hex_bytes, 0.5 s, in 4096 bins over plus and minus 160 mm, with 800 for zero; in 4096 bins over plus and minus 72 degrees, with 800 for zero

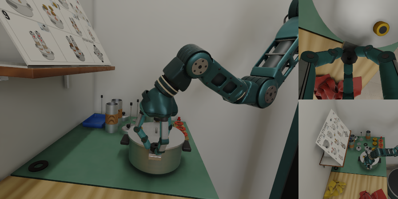R 33 217 381, 1 100 0, 98 -1 -22, 25, tips 0 -19 151, 19 11 152, -18 10 152. Base. Camera 341, 2 22 97, 100 -7 0

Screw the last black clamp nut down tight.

80C8057FA80D7FC821EED8007F3801800800800800800800800800800
